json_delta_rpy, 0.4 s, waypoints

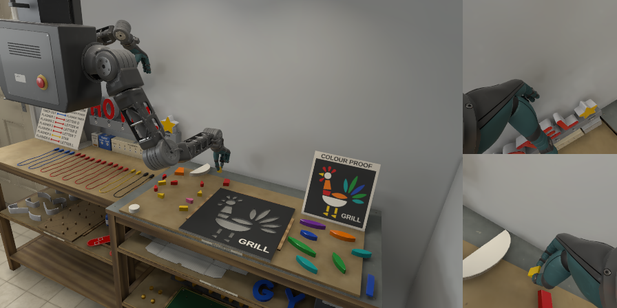R 520 -419 77, 0 -1 -100, 99 -12 0, 6, tips 15 33 124, 16 62 125, 7 44 64, -10 42 57. L 540 61 481, 0 0 -100, -100 0 0, 96, tips 15 12 123, 21 -106 124, 4 -106 125, -13 -107 122. Base. Camera -759 -1003 737, 85 35 -38, 41 -91 7

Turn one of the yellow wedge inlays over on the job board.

{"right": {"position": {"x": -30.5, "y": 24.9, "z": -26.1}, "rotation": {"roll": 0.1, "pitch": -0.1, "yaw": -12.6}, "grip": 0.00, "thumb": {"thumb_x": 1.1, "thumb_y": 9.2, "thumb_z": -2.5}, "index": {"index_x": 1.1, "index_y": -8.5, "index_z": -2.5}, "middle": {"middle_x": 0.0, "middle_y": 0.7, "middle_z": -0.7}, "ring": {"ring_x": 0.0, "ring_y": 0.6, "ring_z": -0.4}}, "left": {"position": {"x": 0.4, "y": 0.0, "z": 0.0}, "rotation": {"roll": 0.0, "pitch": -0.1, "yaw": 0.0}}}
